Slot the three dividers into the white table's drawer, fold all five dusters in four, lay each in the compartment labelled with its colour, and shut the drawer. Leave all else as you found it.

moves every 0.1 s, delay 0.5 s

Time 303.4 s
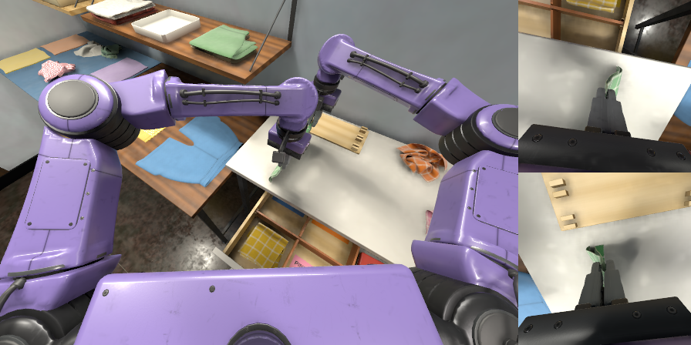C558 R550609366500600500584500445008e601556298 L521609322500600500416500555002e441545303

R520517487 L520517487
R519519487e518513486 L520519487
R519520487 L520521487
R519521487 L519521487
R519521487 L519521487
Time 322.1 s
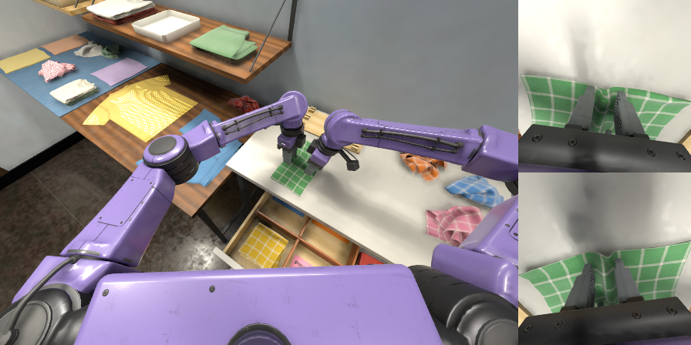C558 R547631334489599508443500418031e619557282 L530632347512599492558500582031e453579307

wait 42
R500502500500500500493 L500501500500500500493
hold
L500501500500500500497
hold
R500502500500501500493 L500501501500500500496
hold
L500501501500500500497
hold
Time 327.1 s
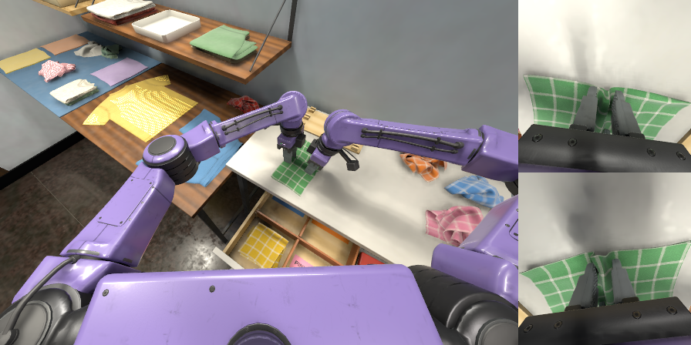C558 R547631334489599508443500418024e619557282 L530632346512599492558500582024e453579307

R500502500500500500493 L500501500500500500496
hold
L500501500500500500497
hold
R501502500500500500495 L500502501499500500495
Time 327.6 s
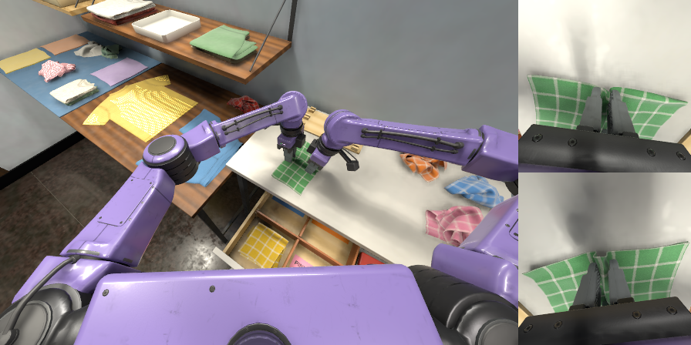C558 R547631334489599508442500418017e619557282 L530632347512599492558500582015e453579307

R501502500500500500495
hold
hold
hold
R500495501 L500494500
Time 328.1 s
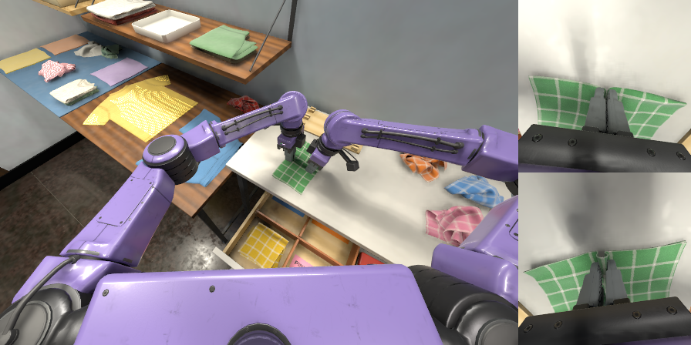C558 R547631334489599508442500418011e619557282 L530632346512599492558500582006e452579307

R501487501 L500487500
R500480501 L500479501
R500475500e502495496 L499475500
R500475499 L499474500e499489500
R500476499 L499476500
R500483500 L500483500
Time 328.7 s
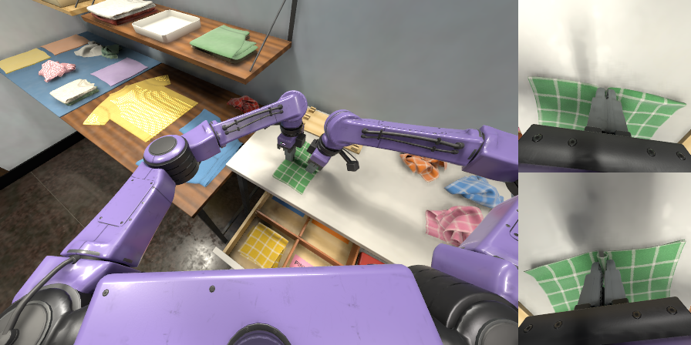C558 R547631334489599508442500418009e619557282 L530631347512599491558500582003e453579307

R500490500
L500496500
hold
hold
hold
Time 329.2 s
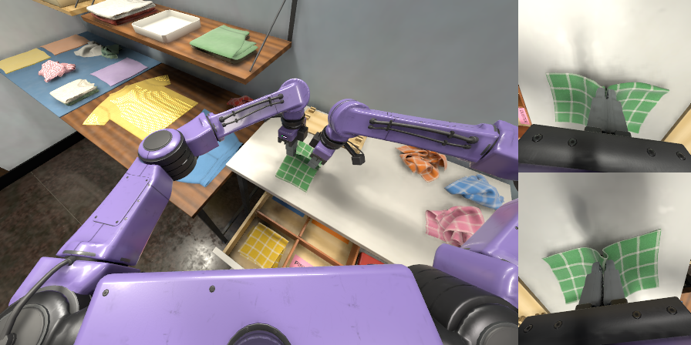C558 R547623334489599508442500418007e620555280 L530623346512599492558500582003e453574307

R500489500 L500489500
R500478500 L500478500
R500468500 L500468500
R500465499 L499465499e502482499
R500464499 L499464499e504483499
R500465499 L499465500
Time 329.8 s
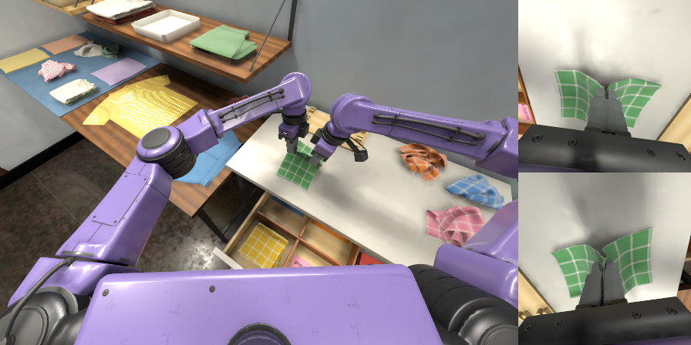C558 R547620334489599508442500418007e620554280 L530620346512599491558500582003e453573307

R500474500 L500475500
L500485500
hold
hold
hold
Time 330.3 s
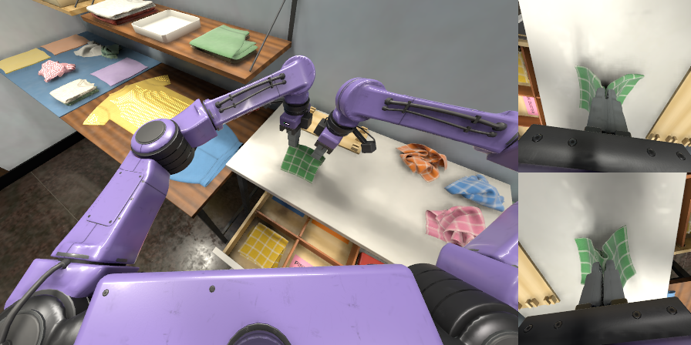C558 R547610334489599508442500418007e620550278 L530610346512599492558500582003e453567307

hold
hold
hold
hold
hold
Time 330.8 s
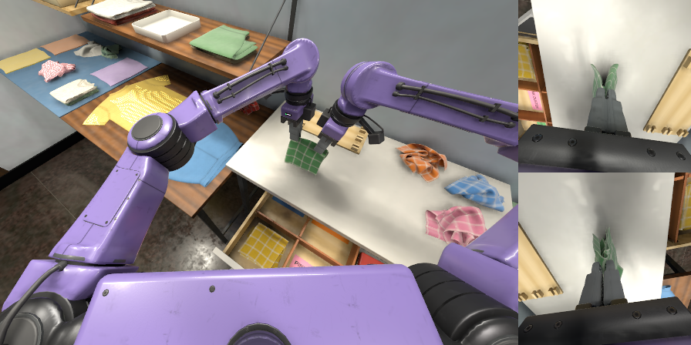C558 R547603334489599508442500418007e619548277 L530604346512599491558500582003e454564306

hold
hold
hold
hold
hold
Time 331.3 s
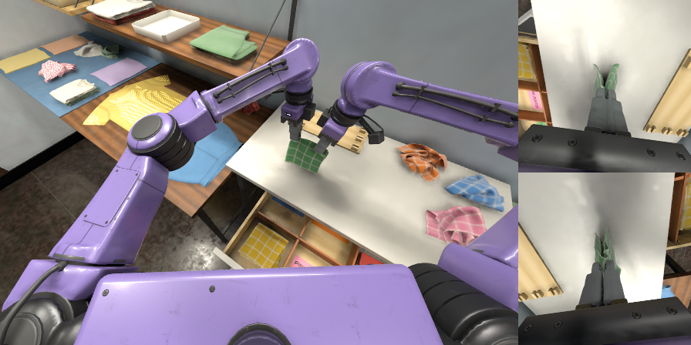C558 R547603334489599508442500418007e619548278 L530604346512599491558500582003e454564306

hold
hold
hold
hold
hold
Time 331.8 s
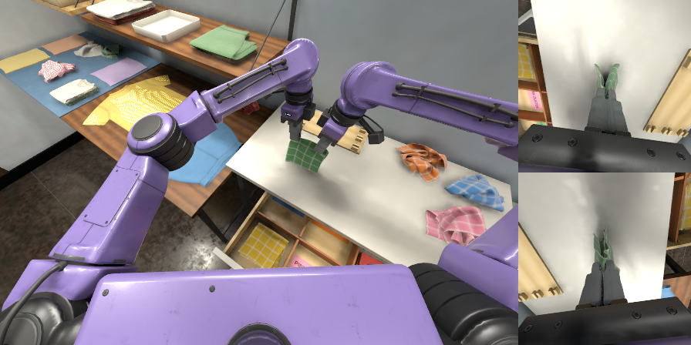C558 R547604334489599508442500418007e619548278 L530604346512599491558500582003e454564306

hold
hold
hold
hold
R498499493500493500500 L496498490501494500500
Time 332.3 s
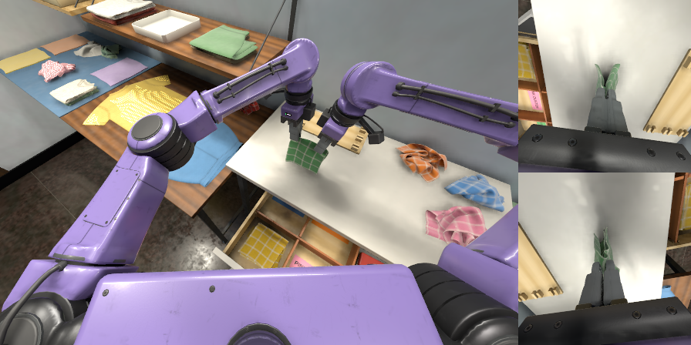C558 R547604334489599508442500418007e619548278 L530604346512599491558500582003e454564306

R497498486500487500500 L492497479501488500500
R495496479500482500500 L488496469500482500500e463494504
R494495476500481500500 L486496464499480500500e464493503
R493495476500480500500 L486496462499480500500e466490501
R493496477500480500500 L487497462499480501500e469489499
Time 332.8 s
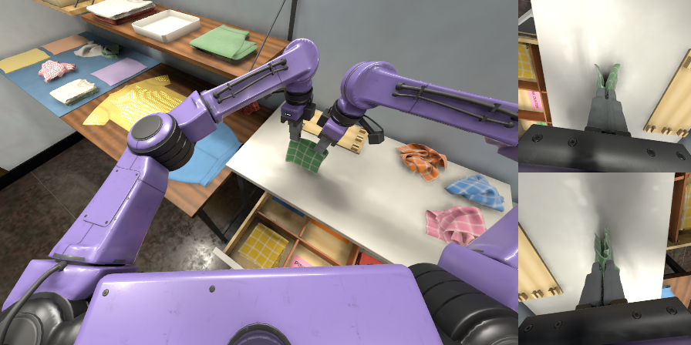C558 R547604334489599508442500418007e619548278 L530604346512599491558500582003e454564306

R493498478500480500500 L488498462499480501500e473487498
R493499477499480500500 L488499462499479501500e475487497
R492499477500480500500 L488499462499479500500e476486496
R492500477499479500500 L488500462499479500500e477485495
R491500477500479500500 L489501462499479500500e482486495
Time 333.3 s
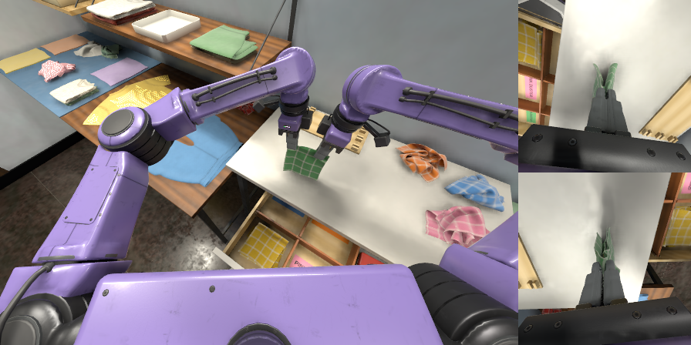C558 R546602327487599506463500407007e621549275 L526602335514599495538499593003e443562307

R491500478500480500500 L490500461499480500500
R491500477500480500500 L490500462499480501500
R490500477500480500500 L490500462499480501500
R490500477500480500500 L491500462500479501500e490479492
R489500477500480500500 L491500462500479500500e492481492
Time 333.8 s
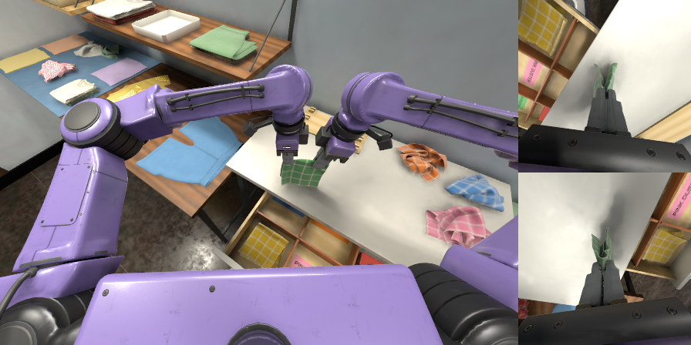C558 R542602318486599502489500401007e622550274 L522602320514599499511499599003e433556306

R489500477499480500500 L491500462500479500500e494481492
R489499479499481500500 L492500464499481500500
R492499484500486500500e497501505 L494500474499486500500
R496500491
R499500496500496500500
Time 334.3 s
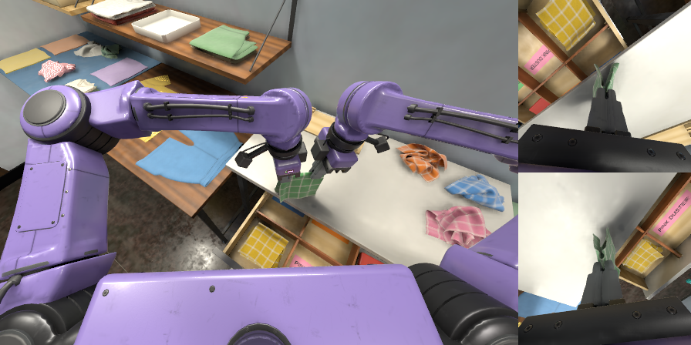C558 R538602308486599498519501402004e622549274 L518602304514599503481499598003e426548303

hold
hold
hold
hold
hold
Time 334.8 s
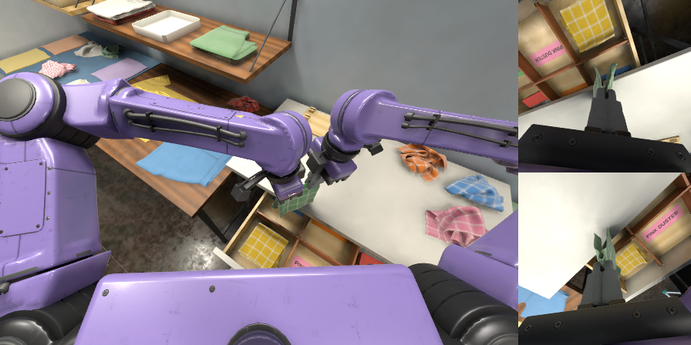C558 R535602303487599495536500407004e621550276 L516602295513599505464500593003e425543301

B498500495
B495500487
L500500499 B490500476
B485500467
B481501459
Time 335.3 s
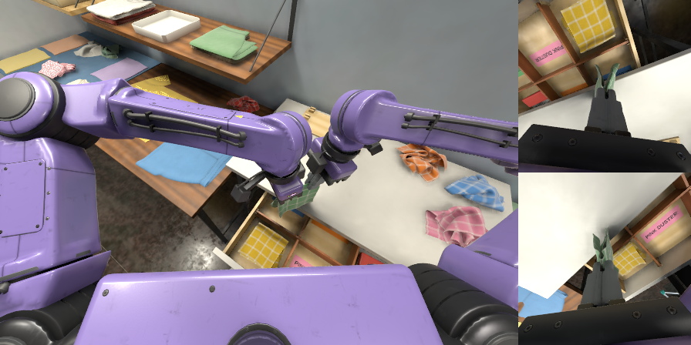C558 R535602302487599495537500407004e621550276 L516602295513599505464500593003e425543301

B477501452
L500500499 B474501444
R501500500 L500500499 B471501437
B468501431
B466502426
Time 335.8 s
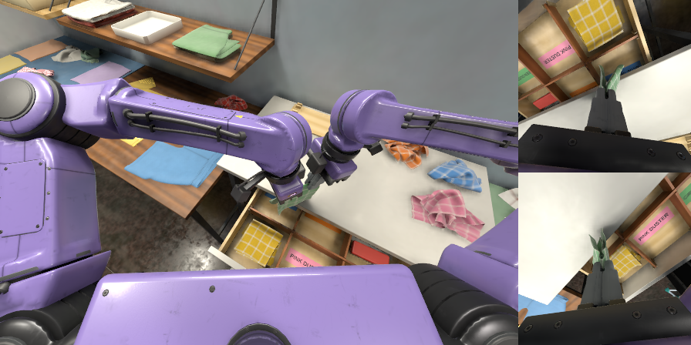C558 R535602302487599495537500407004e621550275 L516602295513599505464500593003e425543301

B465502422
R500499499500501499500 B465502419
B465502419
L499500500 B465502418
B466502420
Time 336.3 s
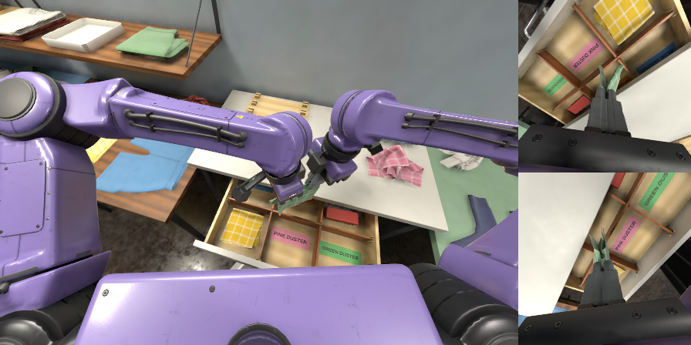C558 R536602302487599495537500407004e621550275 L516602295513599505464500593003e425543300

B467502424
B470501429
B473501436
B476501442
R499500501500500500500 B479501449
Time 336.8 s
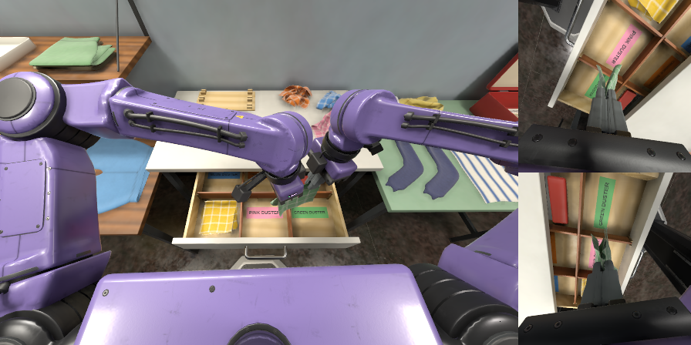C558 R536602302487599495536500407004e619550281 L516602295513599505464500593003e423543300

L499500500 B483500459
B488500470
B492500480
B497500489
R499501502 L498500501
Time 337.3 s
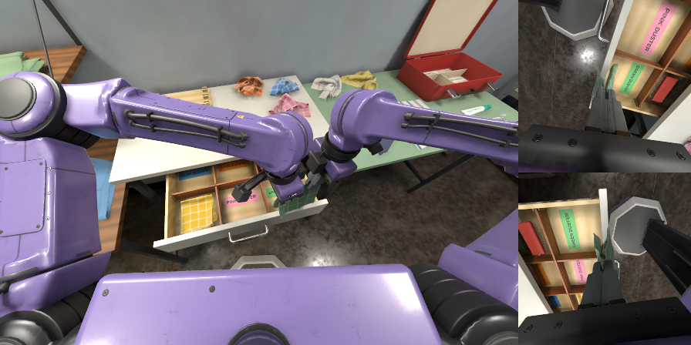C558 R536602303487599495536500407004e620550279 L516602295513599505464500593003e424543301

R499500501
hold
hold
hold
R500500500
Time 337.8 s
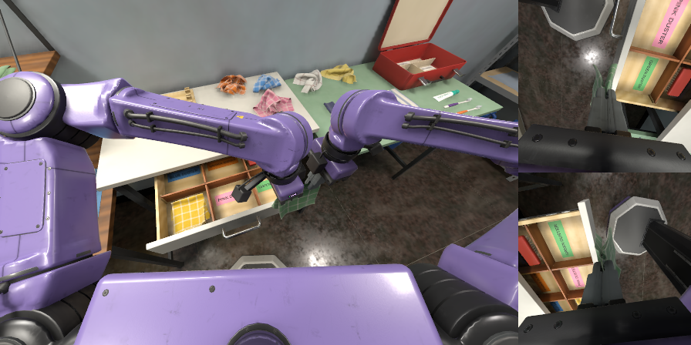C558 R536602303487599495536500407004e621550276 L516602295513599505464500593003e425543301

hold
hold
hold
hold
hold
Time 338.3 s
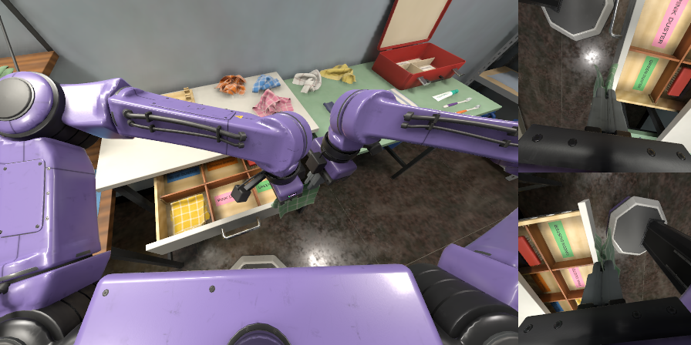C558 R535602303487599495536500407004e621550276 L516602295513599505464500593003e425543301

hold
hold
hold
hold
hold
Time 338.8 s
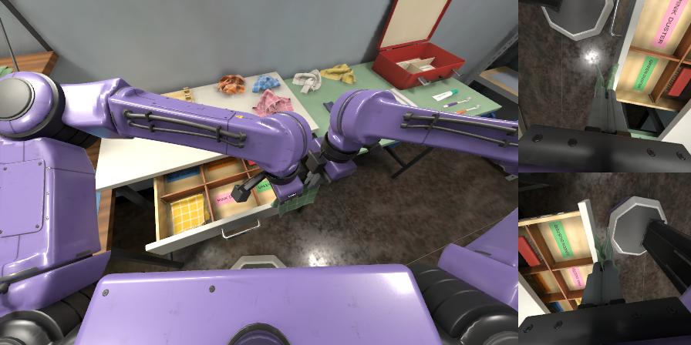C558 R535602303487599495536500407004e621550276 L516602295513599505464500593003e425543301

hold
hold
R501513498 L501513499
R503526497500501500500 L502526498500501500500
R504538495 L503538496500502500500e506520509
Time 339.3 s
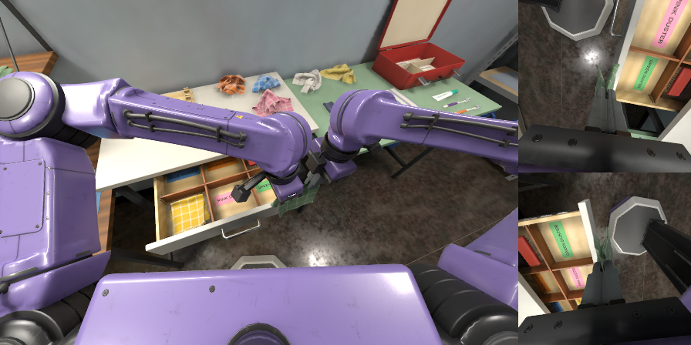C558 R535602303487599495536500407004e621550276 L516602295513599505464500593003e425543301

R504542495500502500500 L504542496e507523510
R504543495 L504543496500502500500e508525510
R503541496 L503542497500502500500e507525509
R500534504 L499535505
R496525514501501500500 L495526514
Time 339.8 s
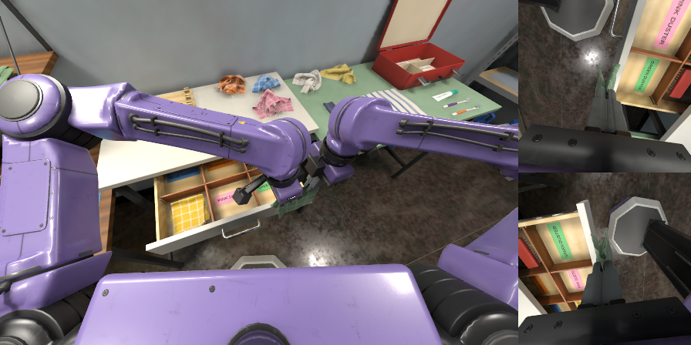C558 R536606302487599495535500406004e622551276 L516606295513599505464500593003e426544301

R493518522 L492518522
R491515526 L490515525
R490513526 L490513527
R490513526e487505518 L490513526e489514500
R491514525 L491514525e489514500
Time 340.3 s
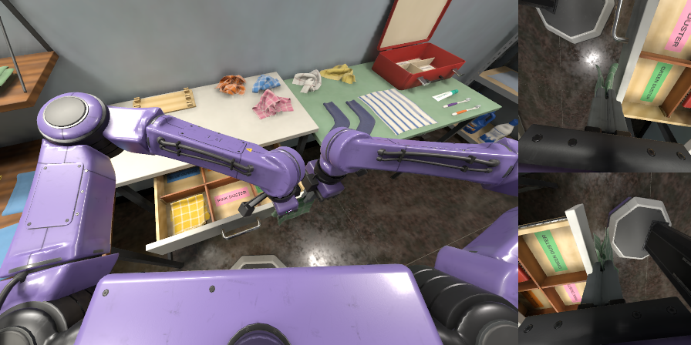C558 R537623302487599495534500406004e622558278 L517623295513599505466500594003e428554305

R491515525 L491515524e490515500
R492515524 L491516523e491513500
R492515523 L491515523e492514500
R492515522 L491516523
R492516522 L492516523
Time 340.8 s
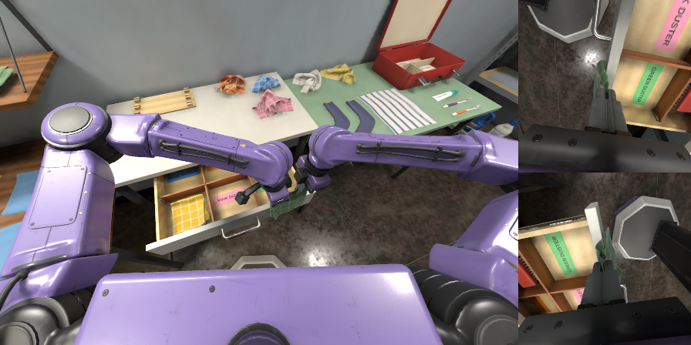C558 R533628312487599495534500406004e617559285 L513628305513599504466500594003e423559305

R493518520 L492518520
R494519518 L493519518
R494520516 L494520516
R495521515 L495521515e497515500
R495521515 L494521515e498516500
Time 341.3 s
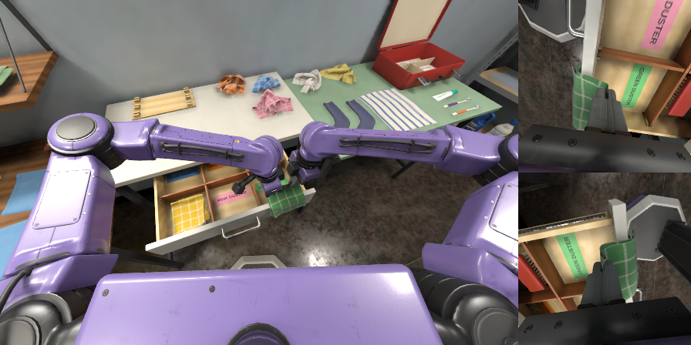C558 R530634320487599495534500406004e613560290 L510634313513599504466500594003e421563305

R495521515 L494521515
R495519515 L495519515
R495517515 L495517514
R495515514 L495515514
R495514514 L495514514
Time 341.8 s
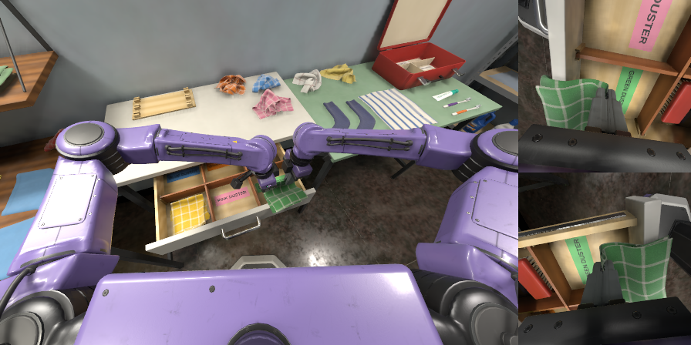C558 R528642328487599495534500406004e607564295 L508642320513599504466500594003e420569305

R495514513 L495515513
R495515514 L495515513e499511499
R495515515e489512507 L494515515e500513499
R494515517 L493515517
R493515518 L493515518
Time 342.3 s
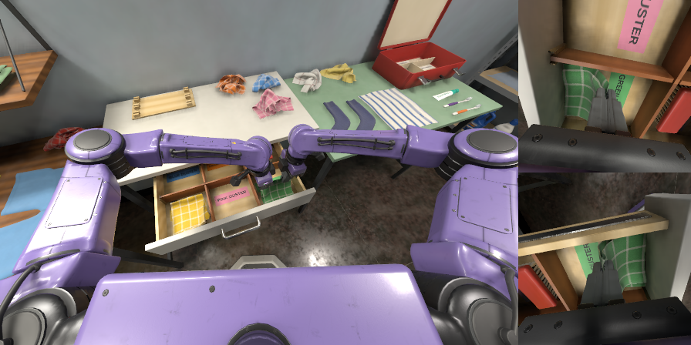C558 R526648333487599495534500406004e603567299 L506648326513599504466500594003e419573305

R493515519 L493515519
R493514519 L493514519
R493513518 L493514518
R495510513 L495510513
R497506508
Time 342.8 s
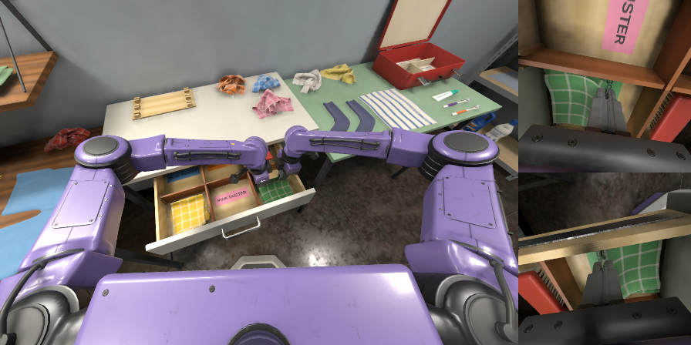C558 R524654338487599495533500406004e600571301 L504654331513599504466500594003e419577305

hold
R500501501
hold
hold
hold
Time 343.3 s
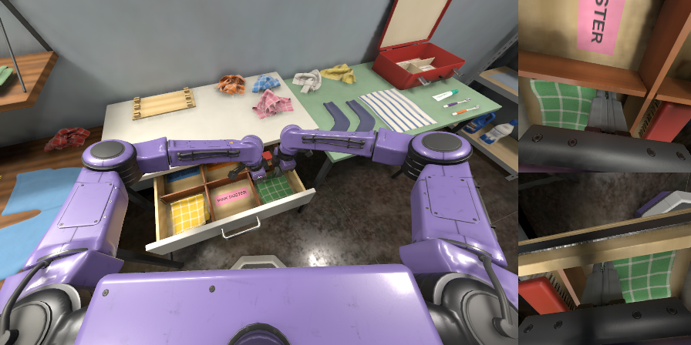C558 R521659345487599495533500406005e594574304 L501659338513599504466500594003e420580305

R500501500500500500507 L500501501500500500514
R500501501 L500501501500500500509
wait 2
L500499500
hold
R500500500500500500512 L500500500500500500512
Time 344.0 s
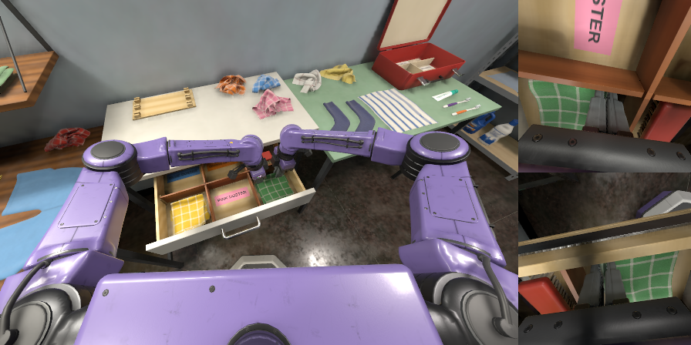C558 R521660346487599495533500406012e593575305 L501660339513599505466500594015e420581305

L499500501
hold
hold
R500496500 L500496500
R500491500 L500491500e499499500
